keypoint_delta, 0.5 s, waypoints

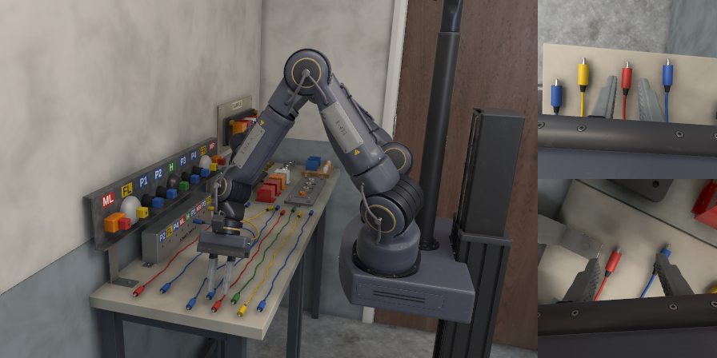R -104 525 1572, -10 91 40, 97 0 26, 65. L -97 524 917, -11 91 -39, -96 0 26, 24. Base. Camera 571, 1 28 96, 100 -3 0

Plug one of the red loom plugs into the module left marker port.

R491531506508499502492499498 L499531494 B500500500
